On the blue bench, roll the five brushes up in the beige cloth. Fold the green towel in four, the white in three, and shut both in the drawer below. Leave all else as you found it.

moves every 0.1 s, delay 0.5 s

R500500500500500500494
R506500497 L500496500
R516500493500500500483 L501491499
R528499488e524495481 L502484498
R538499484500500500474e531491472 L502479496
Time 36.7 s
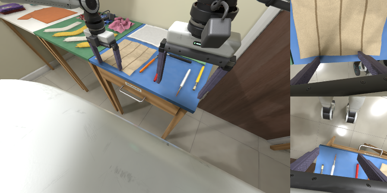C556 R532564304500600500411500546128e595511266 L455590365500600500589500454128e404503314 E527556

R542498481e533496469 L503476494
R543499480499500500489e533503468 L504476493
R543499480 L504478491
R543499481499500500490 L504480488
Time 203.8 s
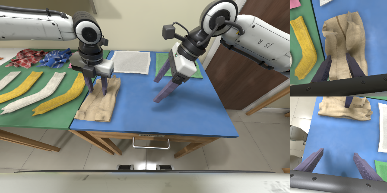C552 R516575321458591502506501600101e610536291 L449587328475597501597525494049e403508289 E500552

L498495501
L497490502
L499486506
L502484509e507491501
L507486512
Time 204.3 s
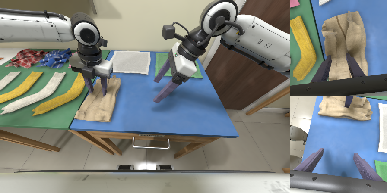C552 R516575321458591502506501600101e610536291 L449588328476597501597524494049e402509288 E500552

L512489513
L515492514
L516494514
L517498514
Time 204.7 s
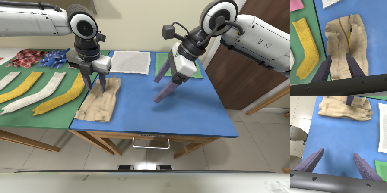C552 R516575321458591502506501600101e610536291 L448582330476597501597524494049e403506288 E500552

L517501513500500499500
L518503512500500498500
L518505512
L514508511501500499500
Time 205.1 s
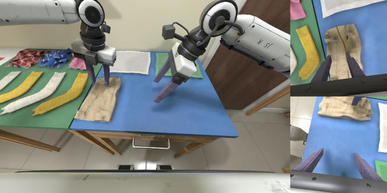C552 R516575321458591502506501600101e610536291 L454578336476597501597524494049e410505292 E500552

L508511509
L501510506501500501500
L497508502500500502500
hold
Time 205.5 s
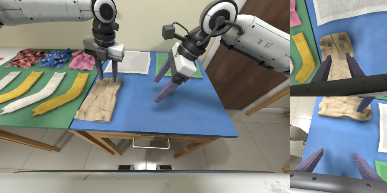C552 R516575321458591502506501600101e610536291 L462579342478597500597522494049e418507296 E500552

hold
hold
L497500501501500501500
L494500501500500503500
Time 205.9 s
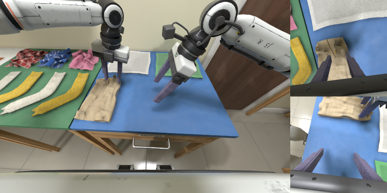C552 R516575321458591502506501600101e609536291 L463583344477597501597523494049e421509298 E500552

L492499500500500504500e502495499
L491499500500500504500
L490499501500500504500
L490499501500500503500
L490499500501500503500
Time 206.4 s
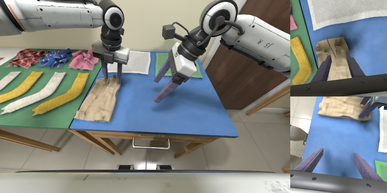C552 R516575321458591502506501600101e610536291 L462584345475597501597525494049e421509298 E500552

L490500500500500503500
L490501501
L491502501500500500500
L492503500500500498500
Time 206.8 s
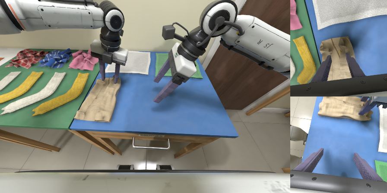C552 R516575321458591502506501600101e610536291 L458584345470595501595530494049e421508297 E500552

L493504500500500497500
L494505500500500497500
L495506500500500496500
L496507500500500496500
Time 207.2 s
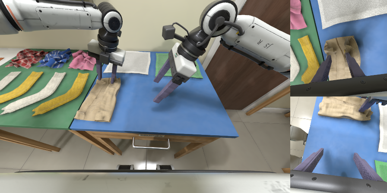C552 R516575321458591502506501600101e610536291 L454584345467594501594533494049e419508297 E500552

L497507500500500497500
L498506500500500497500
L499504500
hold
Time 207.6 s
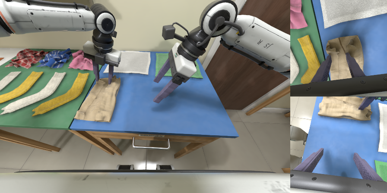C552 R516575321458591502506501600101e610536291 L451586345471596501595529494049e414509295 E500552

hold
hold
hold
R493499498500500500495 L499497501500497499500
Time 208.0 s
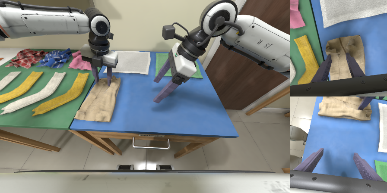C552 R516575321458591502506501600101e610536291 L450588345476597501597524494049e411511294 E500552

R486499496500500501487 L499493501501493498497
R479499494 L498490501502489497500e496494496
R474498493499500501480 L498489502503486496495e495493495
R472498493 L498491503503485496500
R472499493500501501492 L498494503503484496500
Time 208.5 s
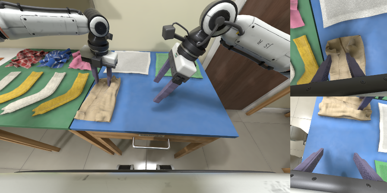C552 R515575321458591502506501600101e609536291 L450588345476597501597524495049e411511294 E500552

R472499493 L498496502502484497500
R471499492500500501493 L498497501502485497500
R471499493500500501500 L497499502502485498500
R472500493500500501493 L497499503502484498500
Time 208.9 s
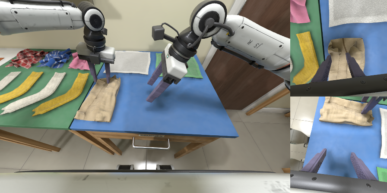C552 R505575318457590501506502600081e602536296 L449584346481598501597519513044e409509293 E500552

R472500493500501501500 L498499502501484497500
R472500493500501502497 L498499502501485497497
R472500493 L498499502502485498497e498497498
R472501493500500502496 L498499502502485498500
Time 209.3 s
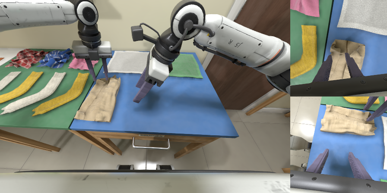C552 R493574315456590501507502600066e592535300 L448583347485599500592514536044e407509292 E500552

R471501492 L498499502502485498500
R472503493500501502497 L499500503502484497500
R472503493500501502500 L499500503502484497500
R472504492500500502496 L499500502501485498500
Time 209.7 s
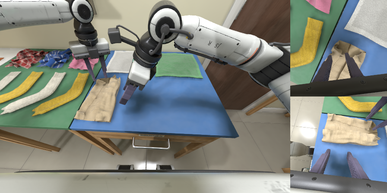C552 R481574312455589502508502600056e582534303 L447582348489599499582510557042e406509291 E500552

R472505493500500502500 L500500501501485498500
R472505494500501502497 L501500501501484498500
R472505494500500502500 L501501501501484498500e500497499
R472506495500500502500 L500502502500485498500
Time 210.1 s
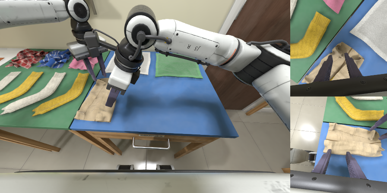C552 R468575309453588502508503600049e572534305 L446582349493600500566505575041e404509290 E500552

R472508497 L500502502500485498500
R473509498 L501503501500485498500
R476510498501500501500 L501503501501486498500
R480511498501500501497 L501503501501487499500
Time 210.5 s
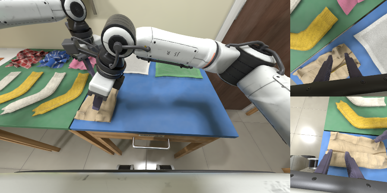C552 R456577306451587502509503600042e561535305 L447582349496600500547502588041e404509290 E500552

R485509499 L500503500500490499500
R489506500 L500502500500493499500
R494504500 L500501500
L500500500500499500500
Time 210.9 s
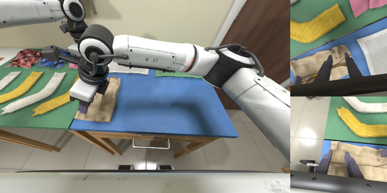C552 R444581304450586502509503600042e551536304 L447583350499600500525501597041e403510290 E500552

hold
hold
hold
hold
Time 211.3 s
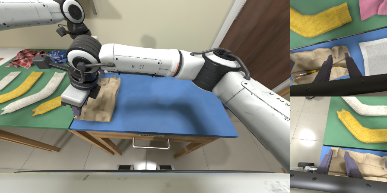C552 R438585304449586502509503600039e546538303 L447584350500600500512500599041e403510289 E500552

R499501499499501500500 L501502499500502500496
R497503499499502500493 L502505498500505500492
R496505498498503499500 L502507498500507500500
R497506498498503499500 L502509498500507500500
R498508499499502499500 L502510498500504500500
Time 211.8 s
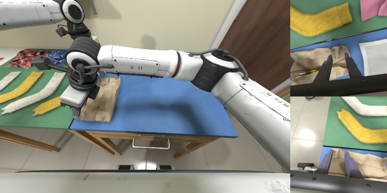C552 R438585304449586502509503600039e546538303 L447584350500600500511500599041e403510289 E500552

R500508500 L502510499500502500500
R500508500 L501510499
R500507500 L500509500
R500505500 L500506500e501499500
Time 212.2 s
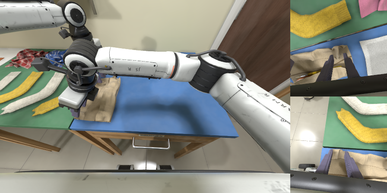C552 R437587303450587502513505599032e545538302 L448587349500600500520500598033e403511290 E500552

R500503500 L500504500
L500502500
R500501501 L500501500
hold
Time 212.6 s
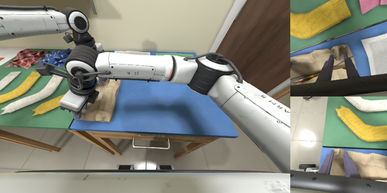C552 R436590303450587502513505599032e544540302 L448591349500600500522500598033e402513290 E500552

hold
R500500500499500500493 L500500500500500500495
hold
hold
